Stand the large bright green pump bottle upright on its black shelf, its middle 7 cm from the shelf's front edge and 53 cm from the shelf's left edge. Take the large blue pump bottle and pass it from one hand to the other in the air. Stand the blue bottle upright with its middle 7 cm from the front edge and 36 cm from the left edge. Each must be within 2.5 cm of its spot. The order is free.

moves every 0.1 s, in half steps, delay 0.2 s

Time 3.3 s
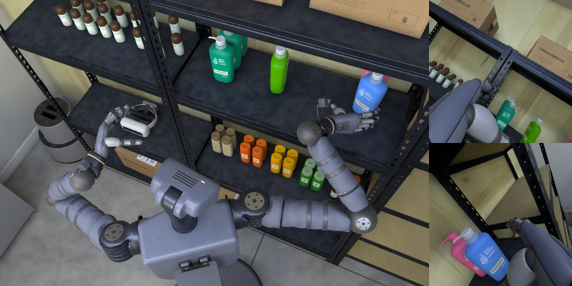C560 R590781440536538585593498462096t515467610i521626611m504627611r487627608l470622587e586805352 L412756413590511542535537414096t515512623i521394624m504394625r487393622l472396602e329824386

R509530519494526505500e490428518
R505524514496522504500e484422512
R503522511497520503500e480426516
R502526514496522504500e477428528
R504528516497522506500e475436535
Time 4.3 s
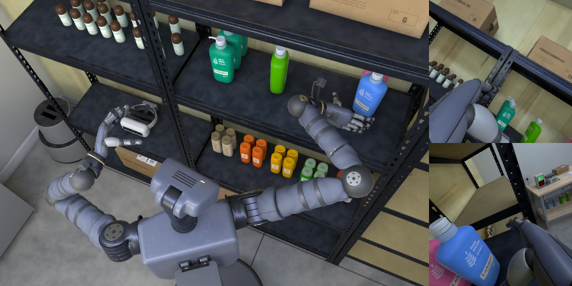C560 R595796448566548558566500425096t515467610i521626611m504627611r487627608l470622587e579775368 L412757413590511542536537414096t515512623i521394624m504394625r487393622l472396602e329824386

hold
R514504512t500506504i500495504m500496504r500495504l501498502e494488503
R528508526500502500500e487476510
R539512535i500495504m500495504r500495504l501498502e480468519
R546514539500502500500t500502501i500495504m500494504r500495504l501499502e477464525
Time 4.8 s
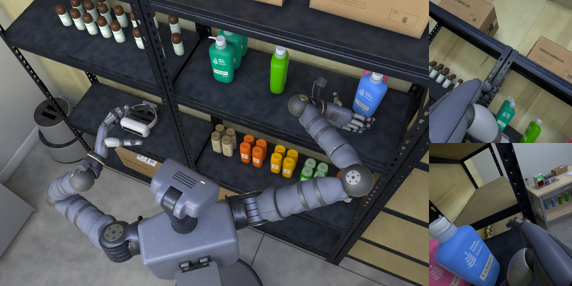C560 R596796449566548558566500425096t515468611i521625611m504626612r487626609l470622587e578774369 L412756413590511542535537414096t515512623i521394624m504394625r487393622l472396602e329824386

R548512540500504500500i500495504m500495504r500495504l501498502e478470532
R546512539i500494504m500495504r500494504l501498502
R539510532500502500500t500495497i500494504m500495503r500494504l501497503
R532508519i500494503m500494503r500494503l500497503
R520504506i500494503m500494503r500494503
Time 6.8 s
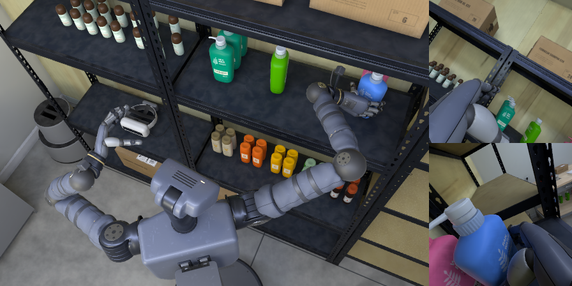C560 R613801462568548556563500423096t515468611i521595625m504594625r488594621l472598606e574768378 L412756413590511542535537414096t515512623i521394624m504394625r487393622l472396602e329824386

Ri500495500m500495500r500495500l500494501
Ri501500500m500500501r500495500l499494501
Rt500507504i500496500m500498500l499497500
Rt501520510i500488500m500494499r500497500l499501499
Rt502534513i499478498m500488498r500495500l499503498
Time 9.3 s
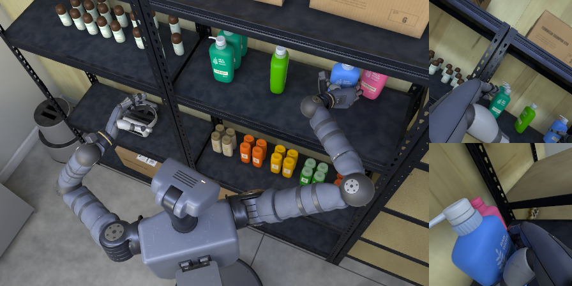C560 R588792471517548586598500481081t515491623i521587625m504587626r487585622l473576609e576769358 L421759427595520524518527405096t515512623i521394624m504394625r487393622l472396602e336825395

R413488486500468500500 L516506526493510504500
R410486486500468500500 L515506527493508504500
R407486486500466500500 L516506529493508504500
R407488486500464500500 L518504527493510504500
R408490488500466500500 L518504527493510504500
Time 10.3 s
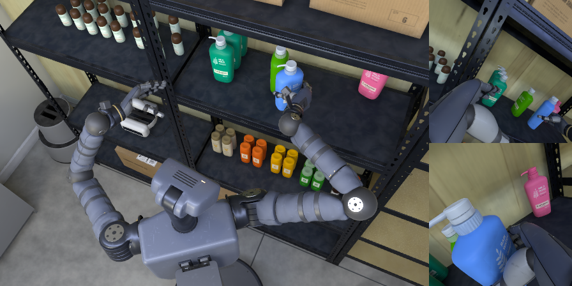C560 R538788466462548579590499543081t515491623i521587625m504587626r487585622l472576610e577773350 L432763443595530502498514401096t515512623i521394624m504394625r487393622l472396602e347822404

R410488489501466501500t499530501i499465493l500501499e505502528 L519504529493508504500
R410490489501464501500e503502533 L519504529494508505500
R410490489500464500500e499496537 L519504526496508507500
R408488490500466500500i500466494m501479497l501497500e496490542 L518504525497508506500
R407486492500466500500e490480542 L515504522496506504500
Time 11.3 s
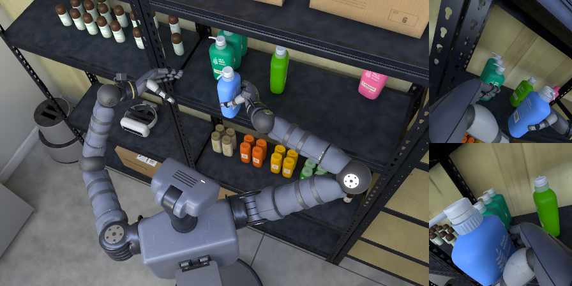C560 R486784460422548540545500589081t515491623i521587626m504587627r488585622l473575609e574767369 L442766457591538483481502402096t515512623i521394624m504394625r487393622l472396602e359816412

R441490495500478500500 L505500506499502501500
R459492497499486501500 L504500507499502501500
R480494497500492503500i499465493m501478496r501492500l500501500
R497494497
R503496497500500500500
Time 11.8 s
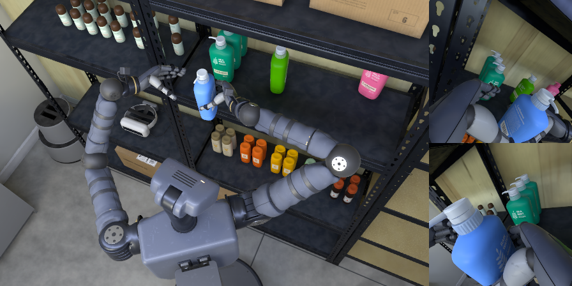C560 R466782458415548520523500597081t515491623i521587626m504587627r488586622l472575609e567759377 L444767460589540480478500402096t515512623i521394624m504394625r487393622l472396602e362814414

Ri500466494m501479496r500493499l500498500 L502498496
hold
hold
Ri499465493m501478496r501492500l500502500 L497498497
R499496496
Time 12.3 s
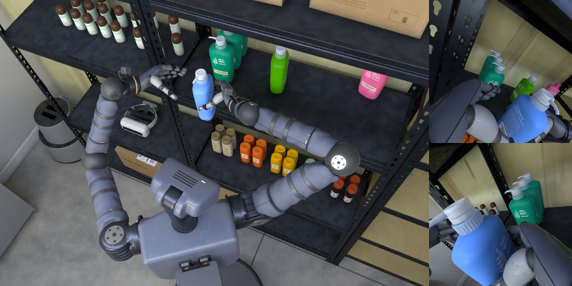C560 R466782458414547519522500598081t515491623i521587626m504587627r487586622l472575609e567759378 L444767460589540480478500402096t515512623i521394624m504394625r487393622l472396602e362814414

L499498496
Ri500466494m501479496r501493500l500497500
R500496497
hold
Ri499465493m501478496l500503500 Lt500501500i500498500
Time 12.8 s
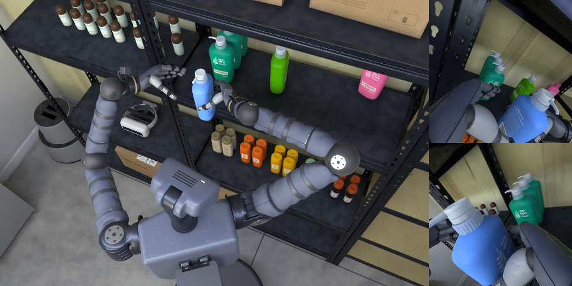C560 R465782458414548519522500598081t515491623i521587626m504587627r488586623l472577609e567758378 L444767460589540480478500402096t515512623i521394624m504394625r487393622l472396602e362814414

Lt500507497i500492496m500495498r500498499
Lt498515492i500486492m500487492r500491495l500495497
Ri499466494m500479497r500494499l501497500 Lt500520488i500480487m500484489r500488492l499491494
Lt501518487i500481485m500484488r500480485l498484486
Lt501511490i500488489l498483484
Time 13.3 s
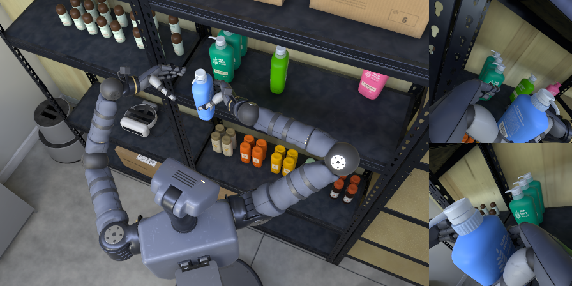C560 R465782458414548519522500598081t515491623i521587626m504587627r488586623l472578609e567758378 L444767460589540480478500402096t515518621i521390622m504389623r487391620l472395602e362814414

Rt499530501i499465493m501478496r501492500l499501500 Li500494493m500491493r500490492
Lt500502497i500497497r500495496
hold
Ri500466494m501479496r501494499l501498500 L509500495t500495504i500505504m500505504r500504504l501505505
L524502491500502500500t500495505r500505504
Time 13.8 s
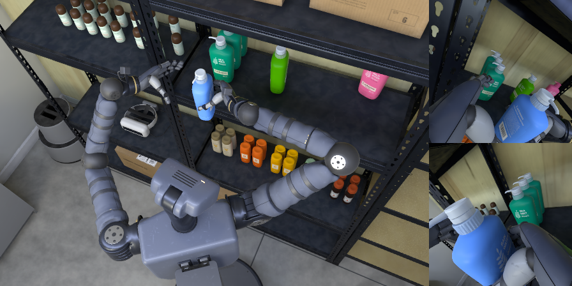C560 R465782458414548519522500598081t515491623i520587626m503587627r487586622l472576609e567758378 L444767460589540480478500402096t515536607i521371608m504370609r487371606l470376585e362814414

L541504488r500505504l502505505e501486501
Ri500465493m501478496r501492500l500502500 L556506486499502499500t500497503i500504504m500505504r500505504l501506505e501480501
L560506485499502499500t500498502i500504503m500505504r500504504l500506505e504476502
L561506483t500497502i500504504m500505504r500504504l500505504e514480506
Ri499466494m501479496r500493500l500497500 L554504487500502500500t500497502i500505504m500505504r500505504l499508505e521490508
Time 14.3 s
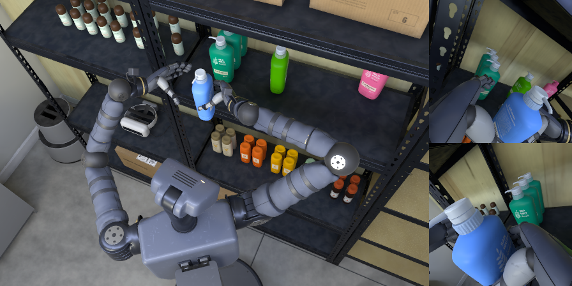C560 R465782458414548519522500598081t515491623i521587626m503587627r488586622l472576609e567758378 L452768459589540479477500403096t515531612i521376612m504376613r487375609l472385594e363812414

L543504493t500496502i500505504m500505504r500506504l500508505e521496508
L528502498499500499500t500496502i500507504m500505503r500506504
Ri500465493m501478496l500502500 L511500500t500496503i500507504m500505504r500506504l500505503
L501500501t500496502m500505503r500506503l499505503
Lt500495503i500504503m500505503r500506503
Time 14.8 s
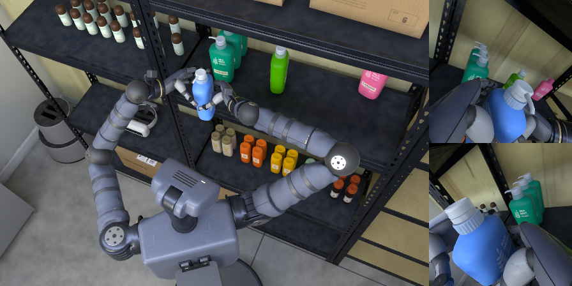C560 R466782458414547519522500598081t515491623i520587626m503587627r487586623l472575609e567759378 L465769456589539477475499403096t515525615i521384618m504384620r487383616l473400605e367809416

Ri500466494m501479496r501494499l500497500 Lt500495503i500504503m500506503r500506503l500504502
Li500505503m500506503l500505502
Lt500497502i500507503m500505502r500504502l500505502
Ri499465493m501478496r501492500l500502500 Lt500494503i500507503m500505501r500504501
Lm500505500r500504500l500505500
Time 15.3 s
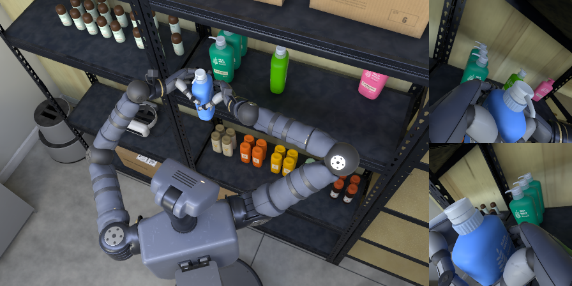C560 R465782458414548519522500598081t515491623i521587626m504587627r487586622l472575609e567759378 L466769457589539477475499403096t515519620i521391623m504392625r488392621l472407608e368809416

Lt500494503i500501501m500505500r500505500l500503500
Ri499466494m501479496r500494500l501497500 Lt500497501i500498499m500505500r500505500l500503500
Lt500499500m500505500r500505500l500498500
Lt500499500m500505500r500505500
Ri500464493m501478496r501493499l499502500 Li500497499m500505500r500505500
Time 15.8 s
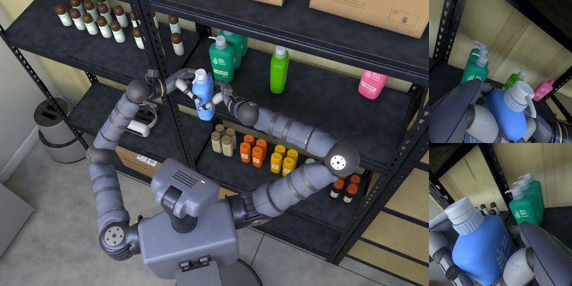C560 R465782458414548519522500598081t515491623i521587626m504587627r488586623l472576609e567759378 L466769457589539477475499403096t515515622i521397625m504399625r488399621l472413609e368809416

Lm500505500r500505500
Lt499488504i500501501m500502500r500499500l500491497
Ri500466494m501479496l501497500 Lt500470505i500512503m500505500r500498500
Lt501454504i499521505m500510500
Lt501451501i499523504m500515499
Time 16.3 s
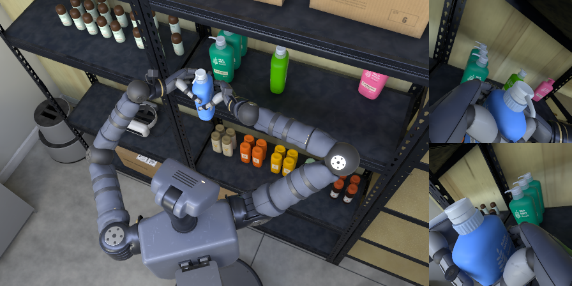C560 R465782458414547519522500598081t515491623i521587626m504587627r487586622l472577609e567759378 L466769457589539477476499403096t516513623i521393624m504405625r488405621l472410609e368809416

Ri499464493m501478496r501492500l500503500 Li499522503
Lt501456500i500522503m500515499
Li500521503
Ri500466494m501479496r501494499l500498500 Li500516503m500517499
hold
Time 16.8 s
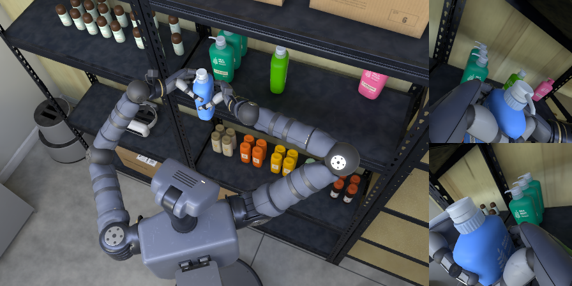C560 R466782458414547519522500598080t515492623i520587626m503587627r487586623l472577609e567759378 L466769457589539477475499403086t516503625i520401626m504404625r488403621l472404606e368809416

hold
R499498496t499515502i500482499m501489499r500497500l501500500 Li500519503m500519499r500501500
R500498494t500499500i499500500m500499500r500500501l500502500
R500498492t500498500i500501500m500501500r500501500l500503500
R499496487t500497500i500502500m500502500r500502500l500504500
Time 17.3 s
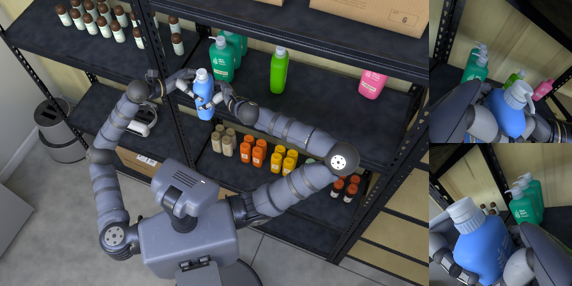C560 R466782458414547519522500598081t515491623i520588626m503587627r487586622l472575609e567759378 L466769457589539477475499403086t516502625i520399625m504404625r488402621l472404606e368809416

R500496483t501497500i500502500m500502500r500503500l500505500 Lr500506501
R503496480t501495499i501508500m501510499r501509500l500511500
R513496482t501489494i501515497m502520496r501517498l500523494
R532496484t500487492i502523491m502524492r502526492l499528488 Lt500459500i501517503m501518499r500502500
R558498483t499491494i503520490m501520491r501518494l500521488 Lr500503500
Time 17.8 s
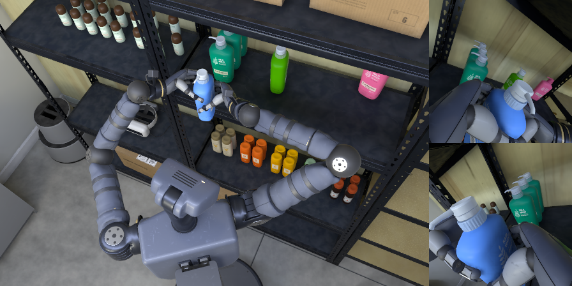C560 R466782456414547519522500598095t515486622i519597625m502595627r487593623l472583610e568760376 L466769456589539476475499403086t516503625i520400626m504404626r488404622l472404606e368809416

R578496481500502500500t500499499i501511494m500508495r500511495 Lr500505501
R592494481499508499500t502502501i500500499m500500499r499502498l501504496
R592496484499514496500i499495502l500504497e545618504
R568502493497522494500e525580512 Lt504460500r500507501
R544506505497532494500i500498501e503514497
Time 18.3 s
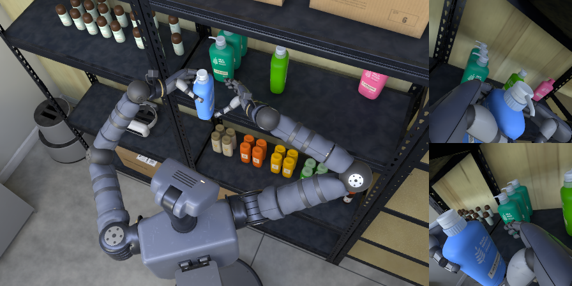C560 R483780452414547522524500597096t515477617i521620616m504618619r488617616l473609599e581781372 L466770457589539477475499403087t513503625i520399626m504403626r487403622l472404606e368810416

R531506512497536494500t498500500l499502498e495470474
R525504512497536494500 Lt505460500r500506501
R525504509497536494500
R528504509497536494500
R529504511497534497500
